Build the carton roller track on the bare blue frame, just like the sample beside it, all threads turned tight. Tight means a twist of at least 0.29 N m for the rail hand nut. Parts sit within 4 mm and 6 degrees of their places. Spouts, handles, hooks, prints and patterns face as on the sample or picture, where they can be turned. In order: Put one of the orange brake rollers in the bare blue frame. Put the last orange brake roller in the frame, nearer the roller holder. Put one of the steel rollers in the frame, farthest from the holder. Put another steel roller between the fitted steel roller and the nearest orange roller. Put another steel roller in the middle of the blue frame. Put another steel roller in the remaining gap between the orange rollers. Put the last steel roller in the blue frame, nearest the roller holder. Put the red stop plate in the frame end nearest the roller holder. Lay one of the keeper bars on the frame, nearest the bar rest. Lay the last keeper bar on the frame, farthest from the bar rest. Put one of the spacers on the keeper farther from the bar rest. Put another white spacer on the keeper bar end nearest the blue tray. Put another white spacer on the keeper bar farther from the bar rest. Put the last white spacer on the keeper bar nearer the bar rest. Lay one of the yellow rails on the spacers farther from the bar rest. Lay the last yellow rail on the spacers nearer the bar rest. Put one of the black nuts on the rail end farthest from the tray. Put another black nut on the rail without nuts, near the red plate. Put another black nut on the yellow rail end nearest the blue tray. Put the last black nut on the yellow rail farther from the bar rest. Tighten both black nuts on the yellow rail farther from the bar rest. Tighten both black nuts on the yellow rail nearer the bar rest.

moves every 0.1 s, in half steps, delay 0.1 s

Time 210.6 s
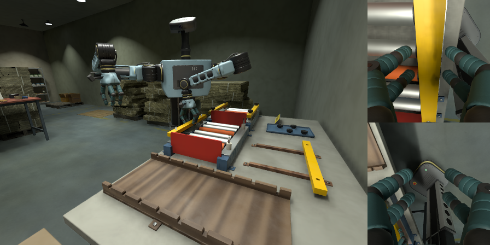C517 R417531438500600500423500564039t519472631i519528631m481528631r481472631e381495503 L509569484510599495415511551042t519528631i519471631m481472631r481528631e574490467

L502452504
L501468503
hold
hold
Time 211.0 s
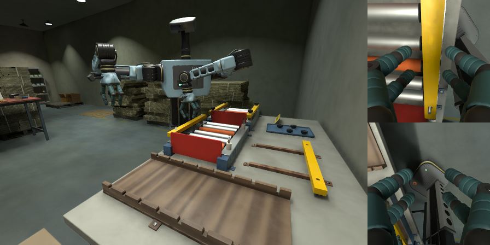C517 R417531438500600500423500564039t519472631i519528631m481528631r481472631e381495503 L509561484510599495415511551042t519528631i519471631m481472631r481528631e576486468

hold
hold
B503497500
B513489500
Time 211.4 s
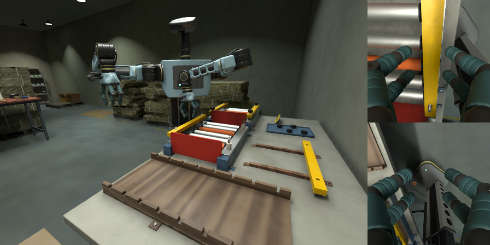C517 R417531438500600500423500564039t519472631i519528631m481528631r481472631e381495503 L509560484510599495415511551042t519528631i519471631m481472631r481528631e575486468

B525479500
B533471500
L494502487501500498500 B534470500
B529475500
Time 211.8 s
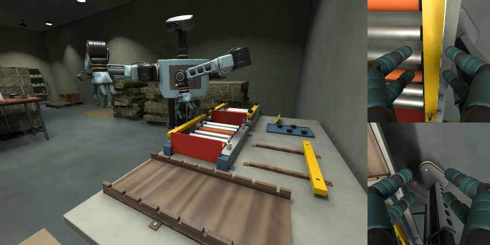C517 R408532423500600500423500564039t519472631i519528631m481528631r481472631e373495488 L501560469510599495415511551042t519528631i519471631m481472631r481528631e567486454

B518485500
hold
L514496520
hold
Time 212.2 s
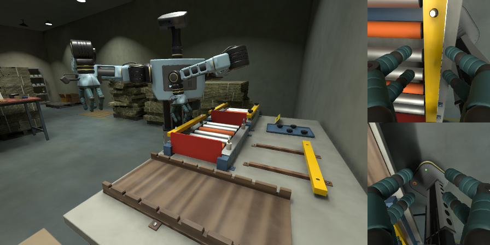C517 R405532417500600500423500564039t519472631i519528631m481528631r481472631e370495483 L498560463511599495415512551042t519528631i519471631m481472631r481528631e564486448

hold
hold
hold
hold
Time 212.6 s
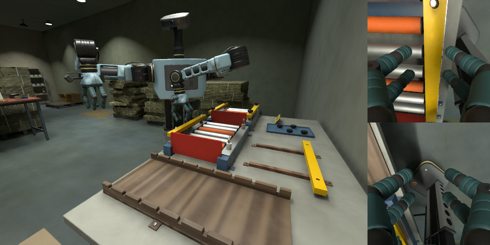C517 R406532418500600500423500564039t519472631i519528631m481528631r481472631e370495483 L498560464511599495415512551042t519528631i519471631m481472631r481528631e564486449

hold
hold
hold
hold
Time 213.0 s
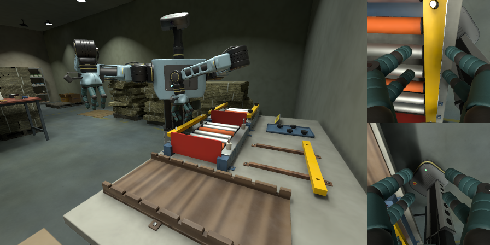C517 R406531419500600500423500564039t519472631i519528631m481528631r481472631e370495483 L499560465510599495415512551042t519528631i519471631m481472631r481528631e564486449

hold
L515494495
L532488489
L562486475
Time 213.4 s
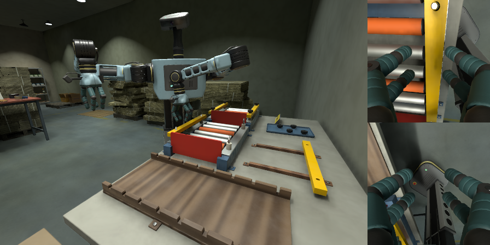C517 R406532418500600500423500564039t519472631i519528631m481528631r481472631e370495483 L500560463511599495415512551042t519528631i519471631m481472631r481528631e567486449

L588486460
L607490448
L620492442
L624496440
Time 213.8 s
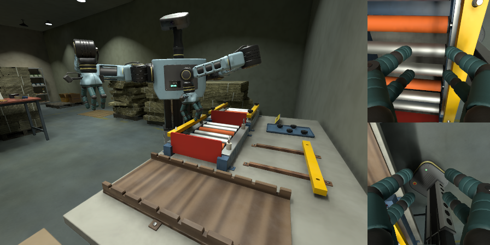C517 R406531418500600500423500564039t519472631i519528631m481528631r481472631e370495483 L513558457510599495415511551042t519528631i519471631m481472631r481528631e580485453

L627496439
L628498440
L628498440
L629498439e575506584
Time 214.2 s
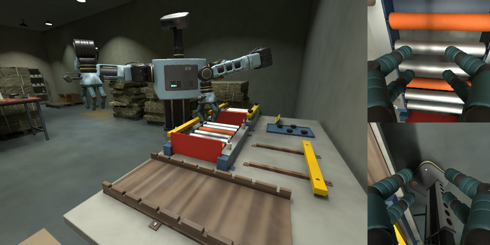C517 R406531418500600500423500564039t519472631i519528631m481528631r481472631e370495484 L537557445509599495415510551042t519528631i519471631m481472631r481528631e603487469

L629500439
L628498438
L628500438497500498500
L629500439
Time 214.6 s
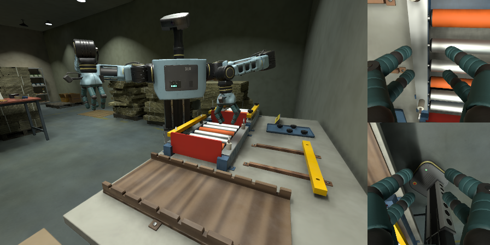C517 R406531418500600500423500564039t519472631i519528631m481528631r481472631e370496483 L558557434509599495415510551042t519528631i519471631m481472631r481528631e613489482

L629500439
L629500439
L629500439
L628500438e506502513
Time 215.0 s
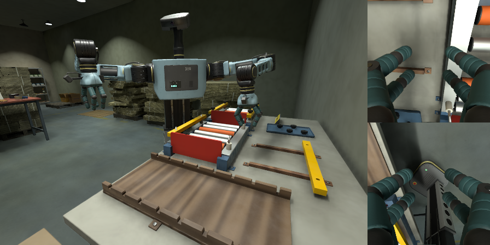C517 R406531418500600500423500564039t519472631i519528631m481528631r481472631e370496483 L579557424509599494415511551042t519528631i519471631m481472631r481528631e617491490

L628500438499500497500
L628504438
L628510438
L628516438
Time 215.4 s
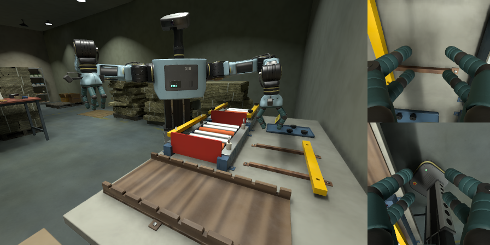C517 R406531418500600500423500564039t519472631i519528631m481528631r481472631e370495483 L600558414509599495415511551042t519528631i519471631m481472631r481528631e617492489

L625524438
L621538441
L614552444
L598572452
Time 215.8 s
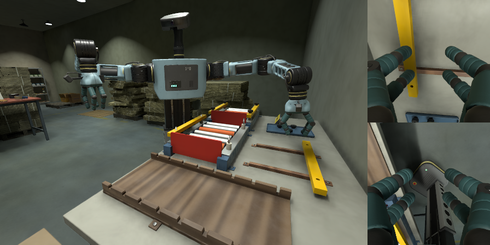C517 R406531418500600500423500564039t519472631i519528631m481528631r481472631e370495484 L620564403509599495415510551042t519528631i519471631m481472631r481528631e614495482

L581588460
L553586474
L529574487
L510546495
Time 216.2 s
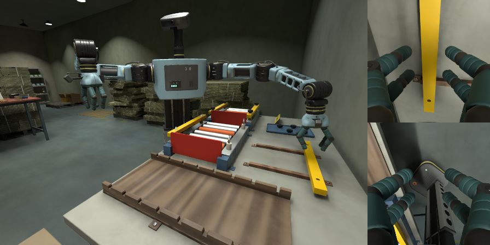C517 R406531418500600500423500564039t519472631i519528631m481528631r481472631e370495484 L631578398509599495415511551042t519528631i519471631m481472631r481528631e608503473

hold
L500506500
hold
hold
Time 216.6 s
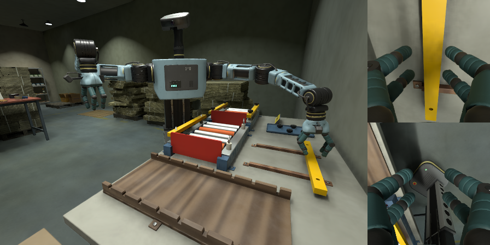C517 R406531418500600500423500564039t519472631i519528631m481528631r481472631e370495484 L631581398510599494415512551042t519528631i519471631m481472631r481528631e607504473

hold
hold
hold
L498498503
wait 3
L500512504
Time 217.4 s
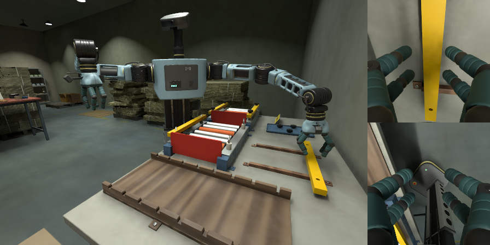C517 R406531418500600500423500564039t519472631i519528631m481528631r481472631e370495484 L631581398510599494415512551042t519528631i519471631m481472631r481528631e607504473

L498528508
L498540508
L499542506
L501538503
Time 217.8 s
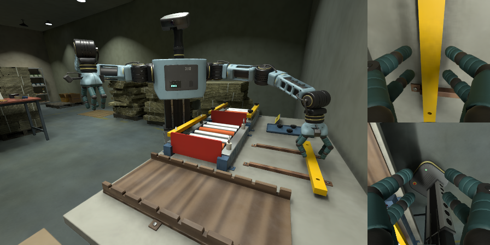C517 R406531418500600500423500564039t519472631i519528631m481528631r481472631e370495484 L631584398510599494415512551042t519528631i519471631m481472631r481528631e607506472

L499532502t500494500i500507500m500505501r500495501
L499522502t500498500i500504499m500503500r500497500
Lt500489497i500517495m500516496r500484496
Lt500495500i500506500m500505500r500495500
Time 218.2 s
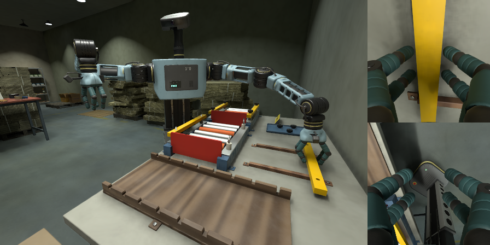C517 R406531418500600500423500564039t519472631i519528631m481528631r481472631e370495484 L631590398510599494415512551034t519525631i519475631m481475631r481525631e605509471

Lt500499501i500499501m500500501r500501501
Lt500492498i500513496m500513496r500487496
L501502503t500483493i500528488m500528488r500472488
Lt500476489i500537481m500536481r500464481
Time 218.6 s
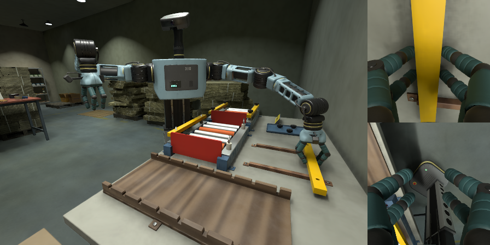C517 R406531419500600500423500564039t519472631i519528631m481528631r481472631e370495484 L631591398510599494415512551027t519522631i519478631m481478631r481522631e605509471

Lt500478490
L500490504
L498474503i500535481
L496446507
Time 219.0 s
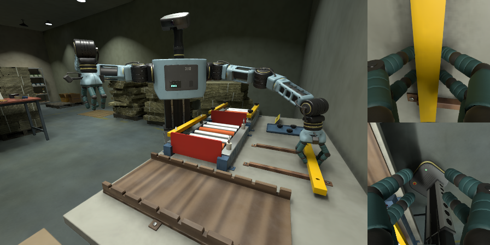C517 R406531418500600500423500564039t519472631i519528631m481528631r481472631e370495484 L631590398510599494415512551025t519520630i519479630m481479630r481520630e605509471

L489414510e525450520
L477390521e535436538
L463378534e538436549
L446382546e538440564
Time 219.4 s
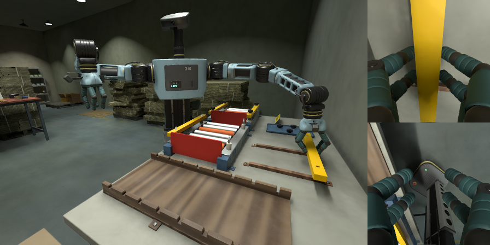C517 R406531418500600500423500564039t519472631i519528631m481528631r481472631e370495484 L628574401510599494415512551025t519520630i519479630m481479630r481520630e611499478

L430396560
L414416571
L403438581
L396456586
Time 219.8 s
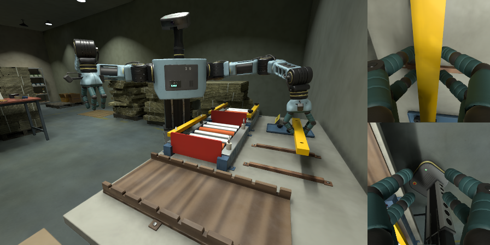C517 R406531418500600500423500564039t519472631i519528631m481528631r481472631e370495484 L617560409511599493415513551025t519520630i519479630m481479630r481520630e616493487

L392472588
L391486590
L390494592
L390500592
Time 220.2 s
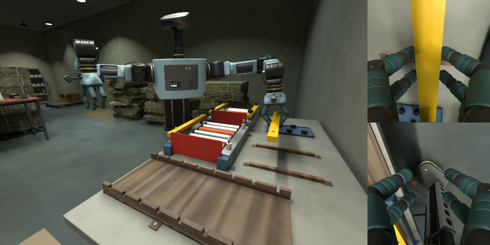C517 R406531418500600500423500564039t519472631i519528631m481528631r481472631e370495483 L597556425511599493415513551025t519520630i519479630m481479630r481520630e620493499

L389502594
L390508592e503498511
L391514590
L405522578
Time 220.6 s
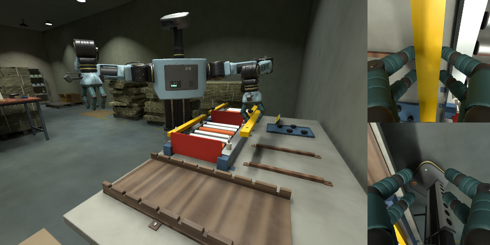C517 R406531418500600500423500564039t519472631i519528631m481528631r481472631e370495483 L579557440511599493415513551025t519520630i519479630m481479630r481520630e621493502

L427530561
L454528540502500504500
hold
hold
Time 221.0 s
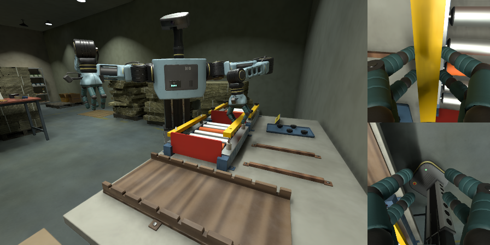C517 R406531418500600500423500564039t519472631i519528631m481528631r481472631e370495483 L569561447511599494415512551025t519520630i519479630m481479630r481520630e621494500

hold
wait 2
L500502504
L501504506
L501508506
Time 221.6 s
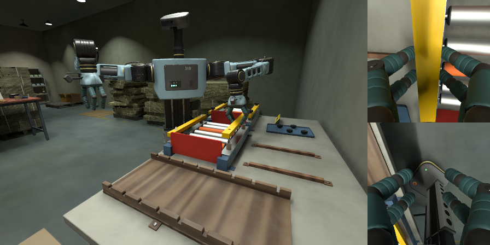C517 R406531418500600500423500564039t519472631i519528631m481528631r481472631e370495483 L569562448510599494415511551025t519520630i519479630m481479630r481520630e621494500

L501510503
L501512503
L501514503
L501514503
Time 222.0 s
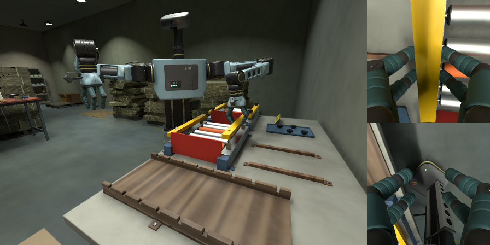C517 R406531418500600500423500564039t519472631i519528631m481528631r481472631e370495483 L569564448510599495415511551025t519520630i519479630m481479630r481520630e621495500

L501510503
hold
hold
hold
